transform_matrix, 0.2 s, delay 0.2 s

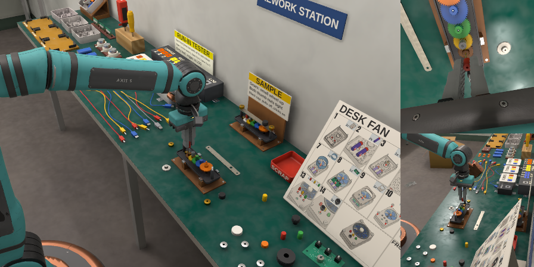R 584 -223 891, 0 0 -100, -96 26 0, 10. Camera -124 -869 1639, 61 52 -60, 64 -76 0
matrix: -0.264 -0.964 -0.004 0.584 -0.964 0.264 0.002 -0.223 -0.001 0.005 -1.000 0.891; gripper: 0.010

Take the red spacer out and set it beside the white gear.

matrix: -0.264 -0.964 -0.005 0.548 -0.964 0.264 0.002 -0.172 -0.001 0.005 -1.000 0.859; gripper: 0.000
